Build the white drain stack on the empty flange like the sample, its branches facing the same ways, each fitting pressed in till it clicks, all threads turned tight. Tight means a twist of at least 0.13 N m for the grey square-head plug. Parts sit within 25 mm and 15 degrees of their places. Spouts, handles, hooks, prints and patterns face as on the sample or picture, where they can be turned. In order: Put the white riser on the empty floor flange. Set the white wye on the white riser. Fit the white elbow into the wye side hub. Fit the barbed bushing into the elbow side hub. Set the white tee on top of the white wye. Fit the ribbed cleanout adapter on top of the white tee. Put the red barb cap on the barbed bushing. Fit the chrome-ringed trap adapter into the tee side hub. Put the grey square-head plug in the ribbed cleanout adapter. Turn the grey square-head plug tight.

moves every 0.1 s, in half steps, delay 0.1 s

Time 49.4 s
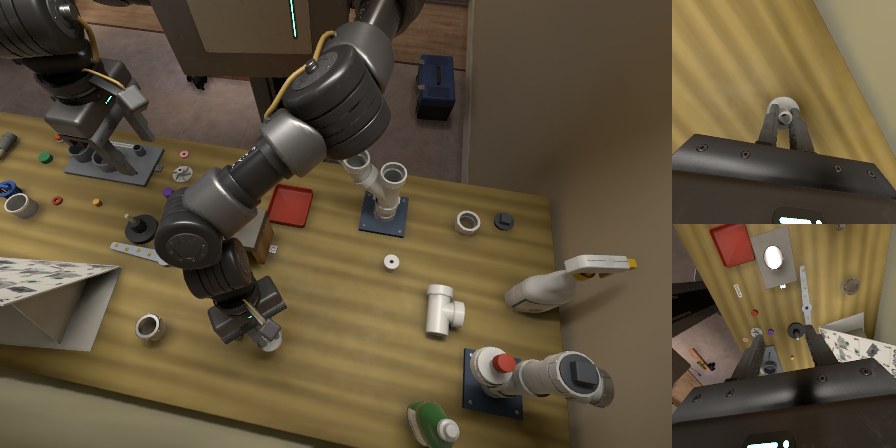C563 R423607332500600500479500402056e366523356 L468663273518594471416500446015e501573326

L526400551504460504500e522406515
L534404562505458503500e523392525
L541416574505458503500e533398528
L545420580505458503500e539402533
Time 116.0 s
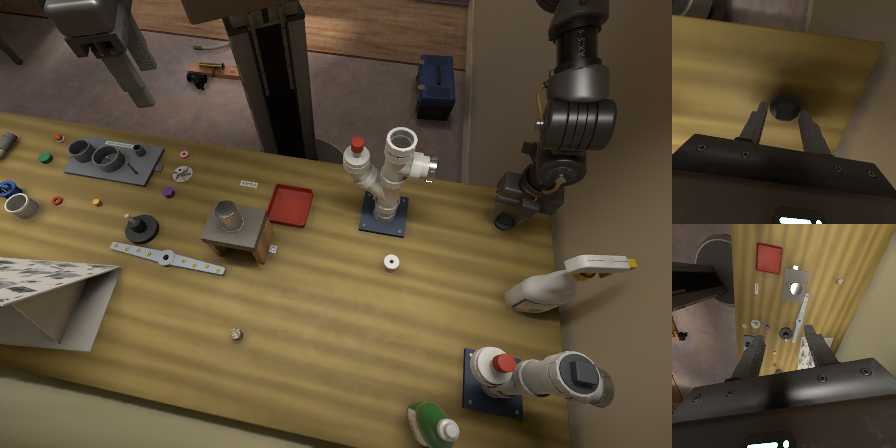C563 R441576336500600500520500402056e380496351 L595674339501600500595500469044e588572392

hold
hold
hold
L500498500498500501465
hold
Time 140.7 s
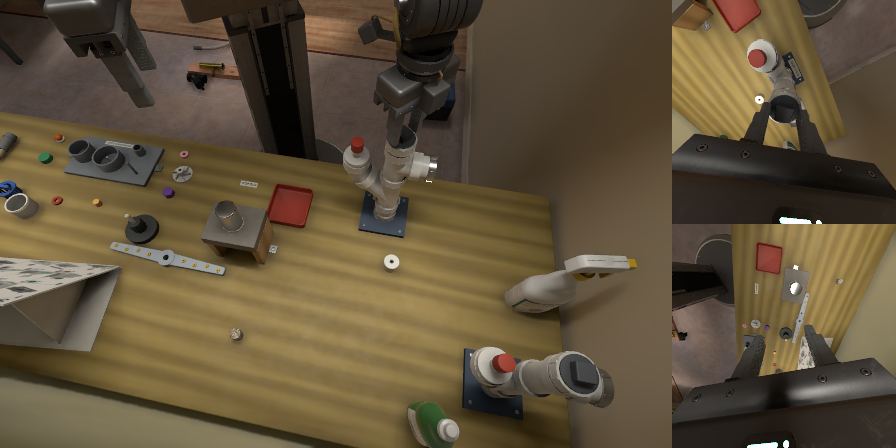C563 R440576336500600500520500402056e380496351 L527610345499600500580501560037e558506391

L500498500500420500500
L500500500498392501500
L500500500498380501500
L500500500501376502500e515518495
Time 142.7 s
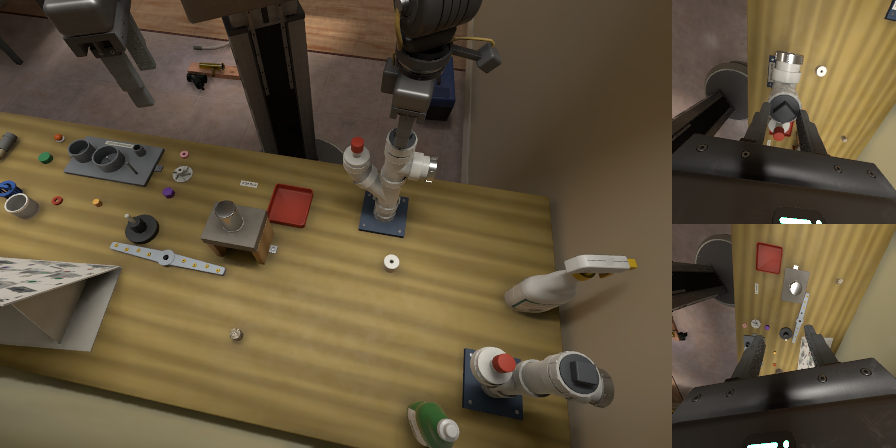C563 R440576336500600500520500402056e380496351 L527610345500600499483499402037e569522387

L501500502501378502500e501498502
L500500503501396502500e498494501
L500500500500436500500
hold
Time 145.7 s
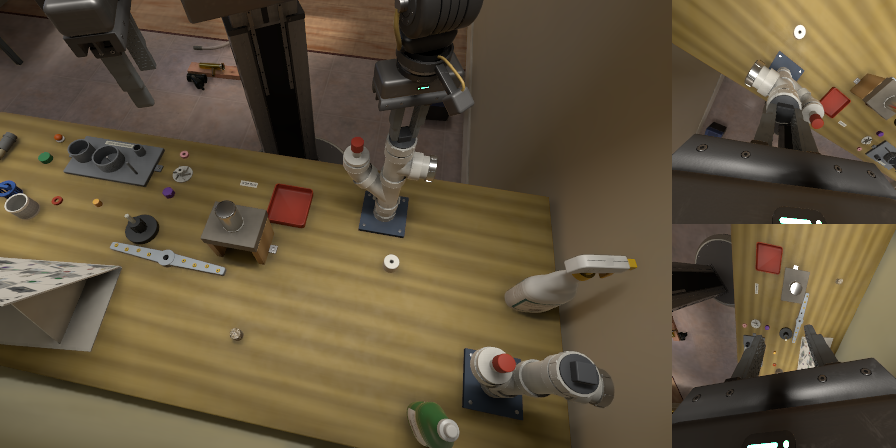C563 R441576336500600500520500402056e380496351 L527610345500600499401499490022e562511390

hold
hold
hold
hold
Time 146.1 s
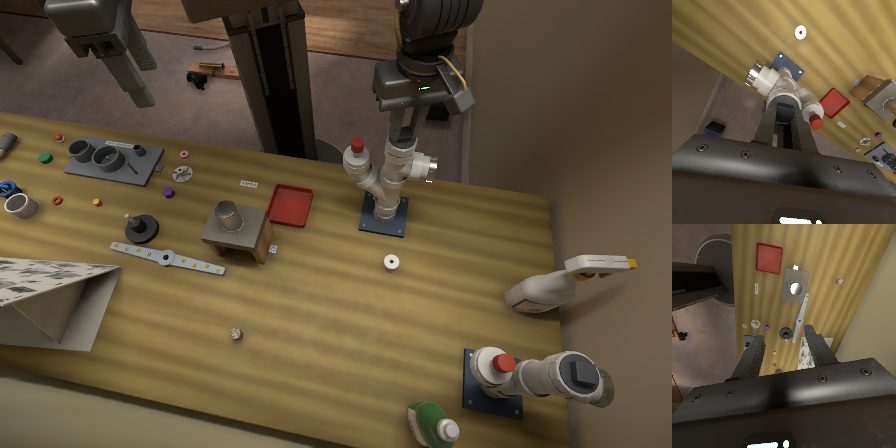C563 R441576336500600500520500402056e380496350 L527610345499600500402499479022e562511389

L500500500500508500500
L500500500500516500500
L500500500500520500500
L501500502500522500500
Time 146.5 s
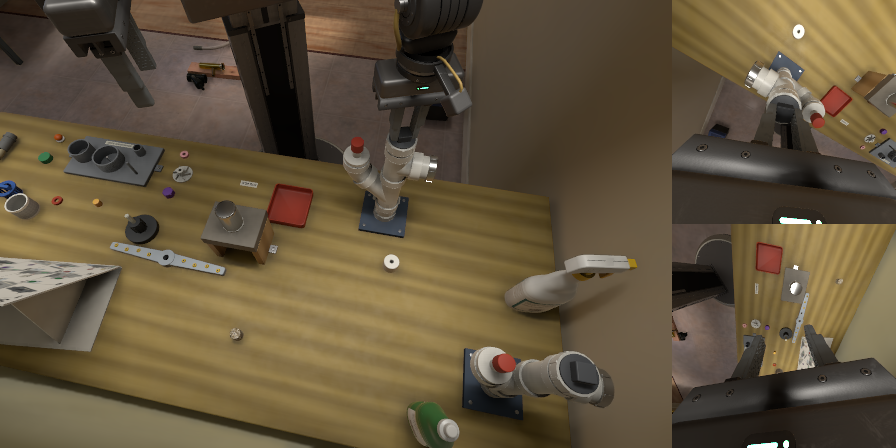C563 R440576336500600500520500402056e380496350 L527610345500600500401500486022e562511389

L500500500500522500500
L500500500500522500500
L500500500500522500500
L501500502500522500500
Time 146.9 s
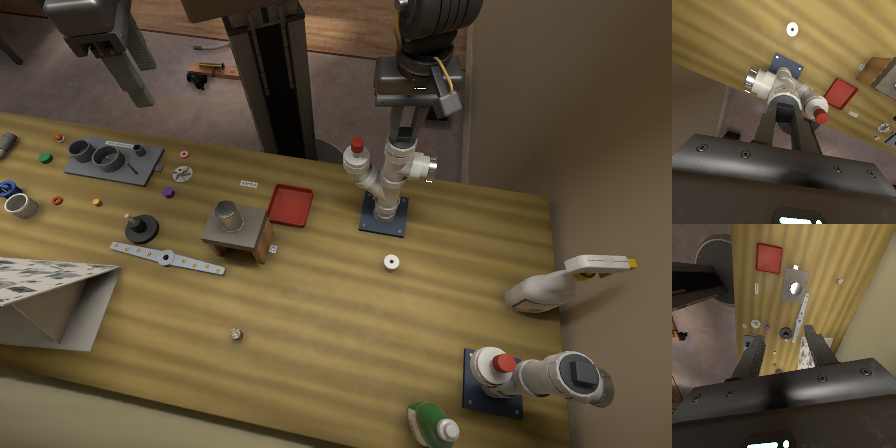C563 R440576336500600500520500402056e380496350 L527610345500600500400500500022e562510390

L501500502500522500500
L500500500500522500500
L500500500500522500500
L500500500500524500500
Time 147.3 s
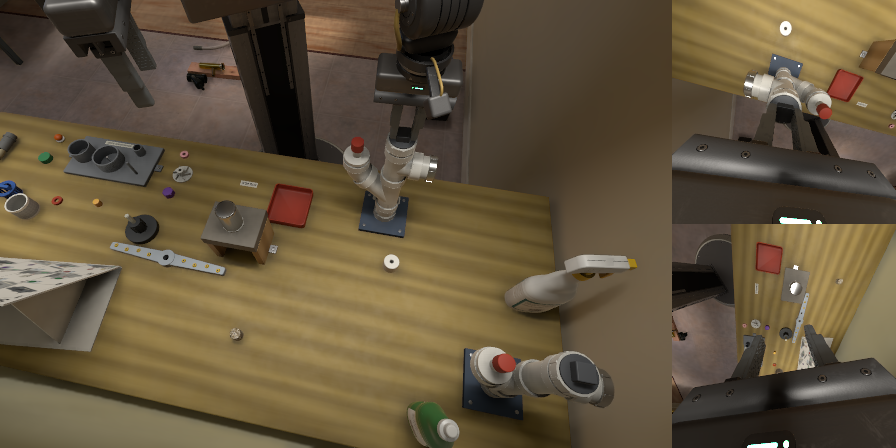C563 R440576336500600500520500402056e380496350 L527610345499600500401499515022e561510390

L500500500500524500500e493490504
L498500501500522500500
L498500501500516500500
L500500500500512500500e504504499
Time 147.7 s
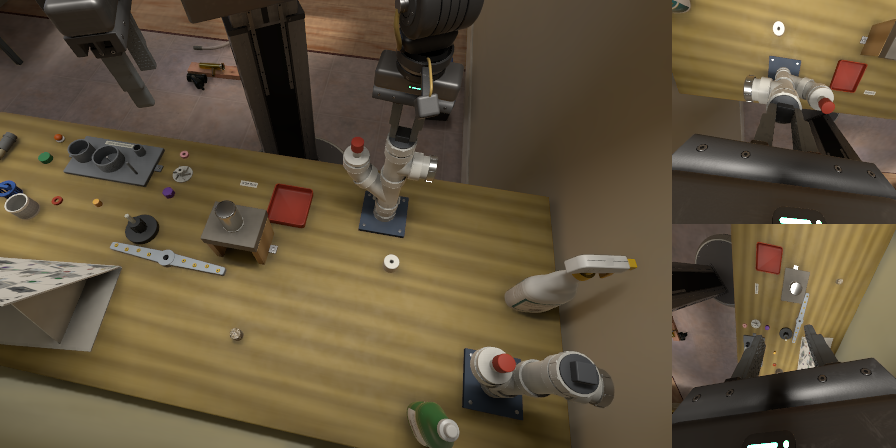C563 R441576336500600500520500402056e380496351 L527610345499600500404499528022e560509390

L500500500500510500500
L500500500500508500500
L501500502500508500500e509508498
L501500502500508500500e511510498
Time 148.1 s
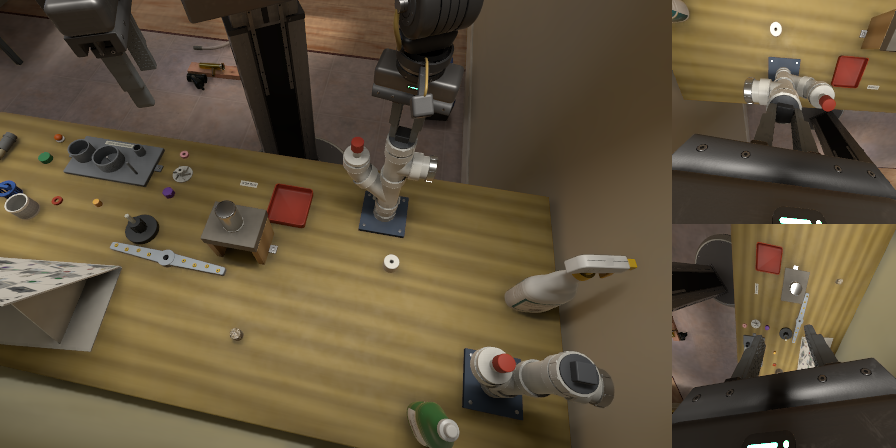C563 R441576336500600500520500402056e380496351 L527610345499600500406500535022e560509390

L500500500500498500500e496496501
hold
hold
hold
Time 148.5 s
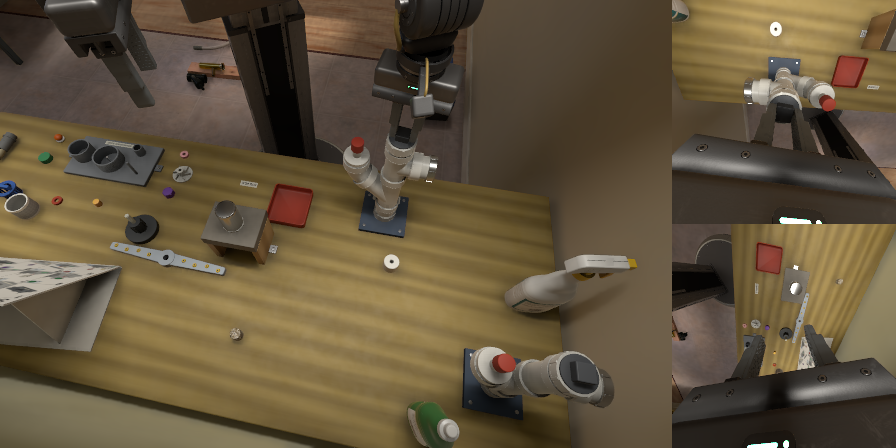C563 R441576336500600500520500402056e380496350 L527610345499600500406500534022e560509390

hold
L500500500500500500521
hold
hold
hold
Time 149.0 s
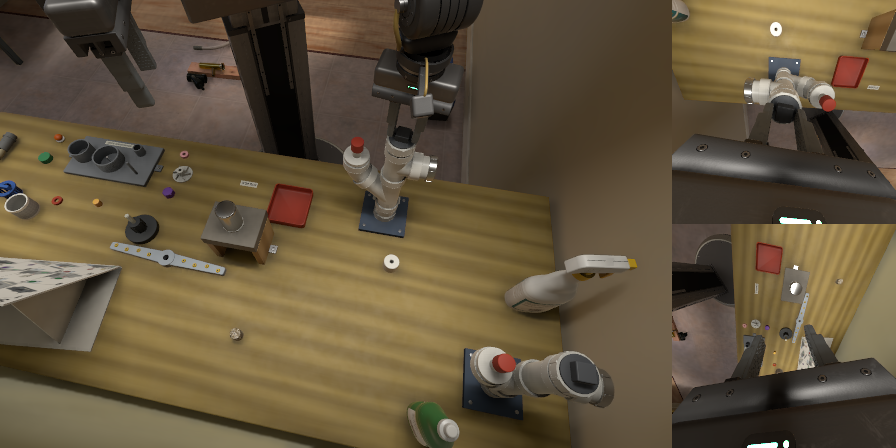C563 R441576336500600500520500402056e380496351 L527610345500600500406500534037e560509390

L500496500
L500488500
L500476500
L500458500
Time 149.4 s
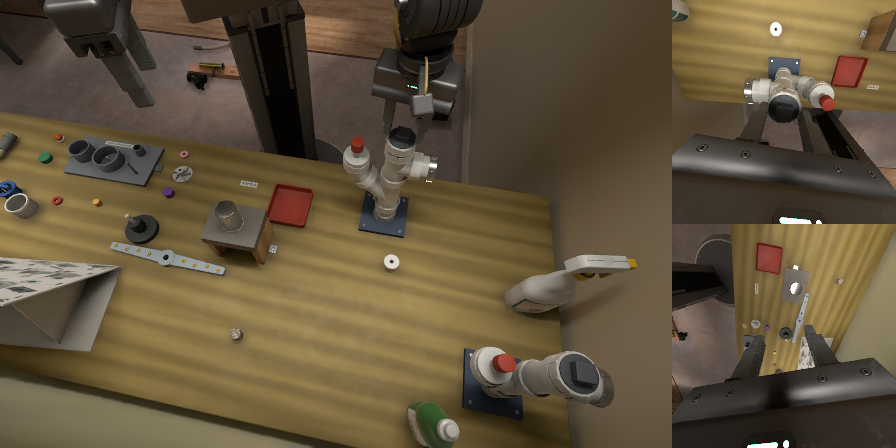C563 R441576336500600500520500402056e380496351 L527609345500600500406500534043e560508390

L500440500
L500424500
L500420500
L501426502
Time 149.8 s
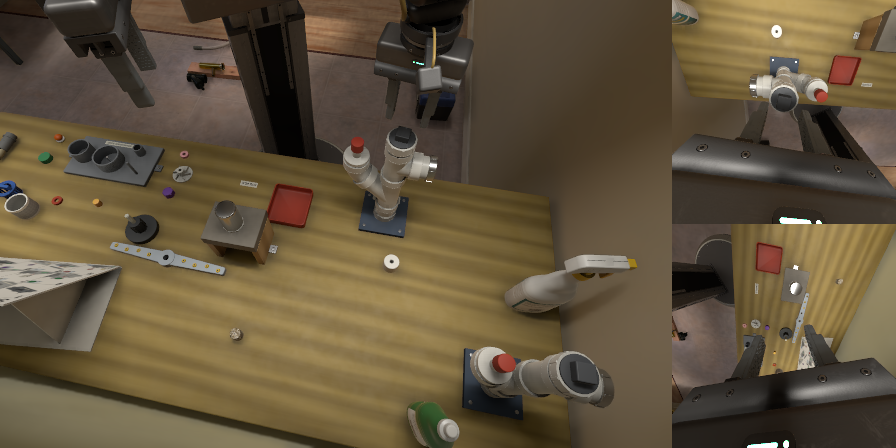C563 R441576336500600500520500402056e380496351 L527599345500600500406500534043e559503394

L498444501
L500462500
L500478500
hold
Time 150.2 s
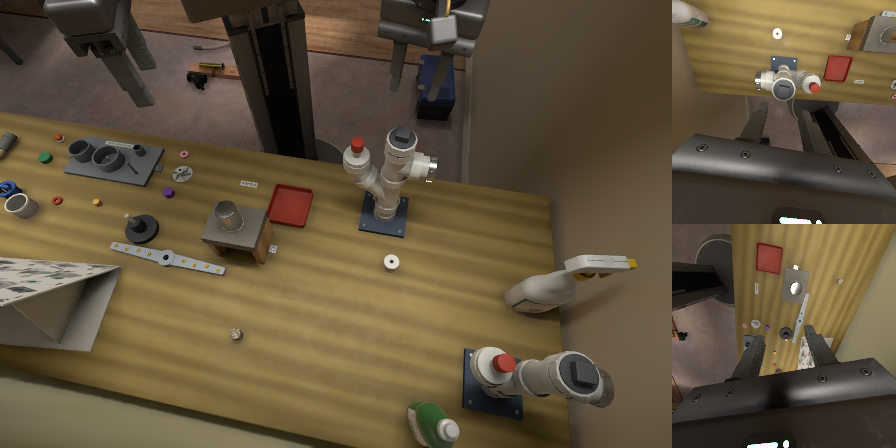C563 R440576336500600500520500402056e380496351 L527587345500600500406500534043e558497399

L500496500
hold
hold
hold
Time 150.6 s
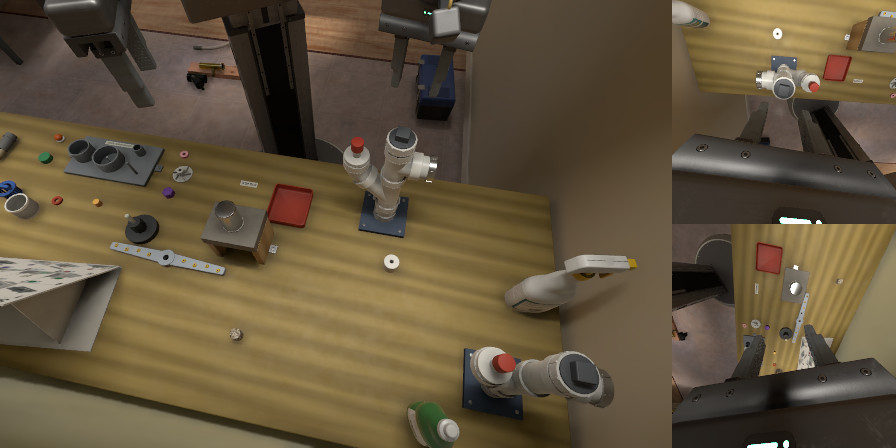C563 R441576336500600500520500402056e380496351 L527586345500600500406500534043e557496400

hold
hold
hold
hold
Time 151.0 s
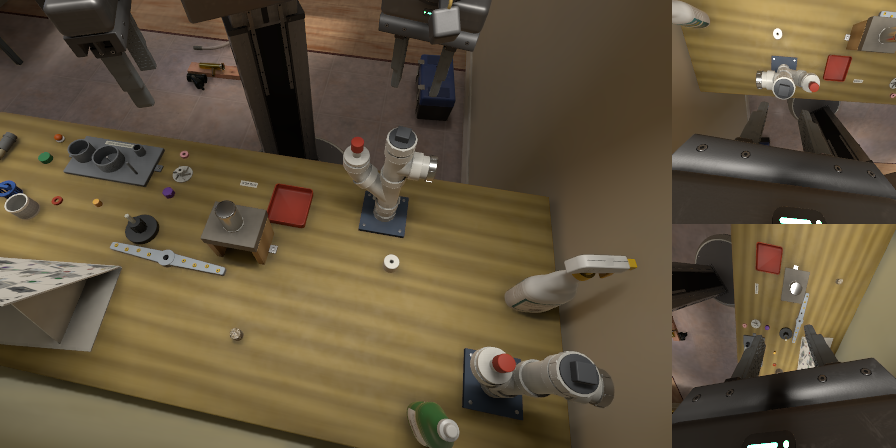C563 R440576336500600500520500402056e380496351 L527586345500600500406500534043e557496400

hold
hold
hold
hold
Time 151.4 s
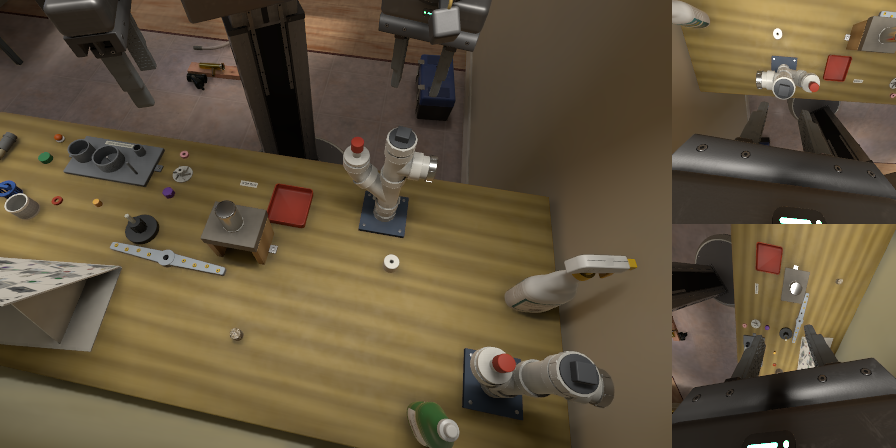C563 R441576336500600500520500402056e380496351 L527586345500600500406500534043e557496400

done
